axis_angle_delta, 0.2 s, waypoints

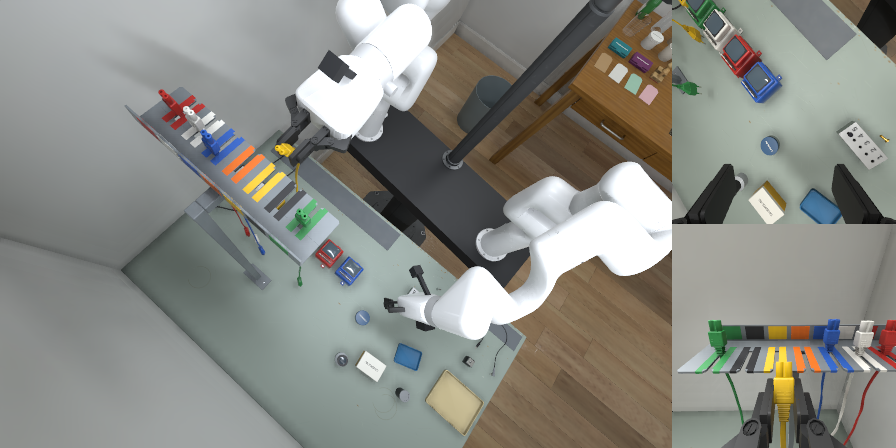R 596 -163 698, 99 7 -15, 7 -100 0, 18. L 514 192 205, 5 -34 -94, -80 55 -24, 89. Camera 760 20 1115, -28 -13 -95, -71 70 11

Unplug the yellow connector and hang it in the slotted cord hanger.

right position: 0.2 1.0 2.7; rotation: 0.08 -0.97 0.24 3.1; gripper: 0.0
